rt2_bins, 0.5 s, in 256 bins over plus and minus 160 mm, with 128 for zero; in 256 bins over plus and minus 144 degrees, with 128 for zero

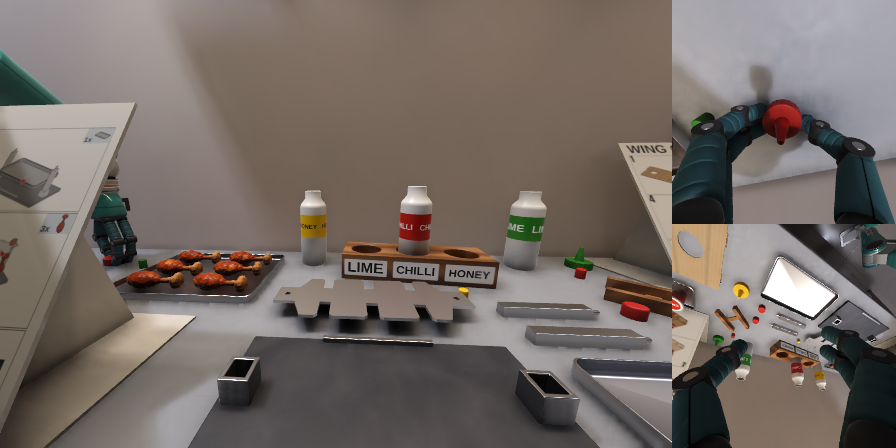R 489 -237 250, 18 42 -89, -92 40 1, 82, tips 0 -50 145, 12 49 147, -12 49 147. L 272 764 17, 1 -1 -100, -24 97 -1, 33, tips 0 25 145, 12 -26 146, -12 -25 146. Base. Head 37 11. Camera 179 56 189, 79 59 -19, 60 -80 0

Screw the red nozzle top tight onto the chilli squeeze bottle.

0 143 173 113 131 128 130 89 128 128 128 128 128 128 128 128 128 147 100 159 128 128 130 217 128 128 128 128 128 128 128 128 128 128 128 128 128 128
